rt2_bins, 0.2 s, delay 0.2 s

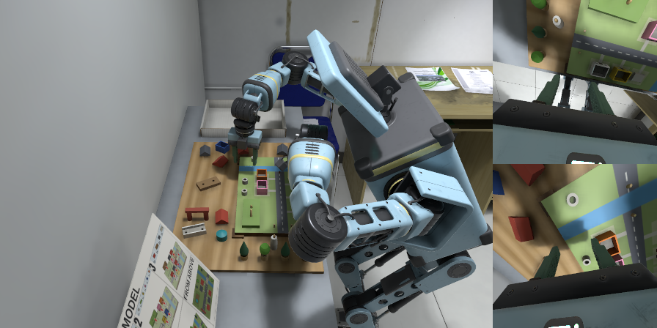R 525 -171 84, 0 1 -100, -97 22 0, 60. L 333 112 161, 0 0 -100, 1 -100 0, 55. Base. Camera 473 1008 952, 3 -80 -60, -100 -3 -1

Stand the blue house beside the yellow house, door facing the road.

0 148 93 129 126 128 108 116 128 128 128 128 128 128 127 128 128 128
